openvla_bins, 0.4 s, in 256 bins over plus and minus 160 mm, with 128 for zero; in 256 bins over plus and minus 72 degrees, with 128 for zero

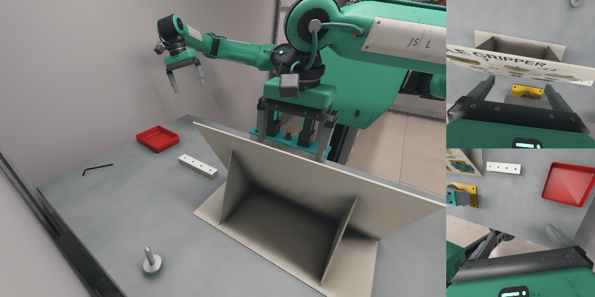R -133 -243 832, 26 90 35, -91 11 40, 110. L 131 -9 426, 3 83 55, -80 -31 52, 110. Base. Camera 474, -2 -83 -55

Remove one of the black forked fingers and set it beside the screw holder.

147 161 103 121 106 114 255 128 128 128 128 128 128 255 128 128 128
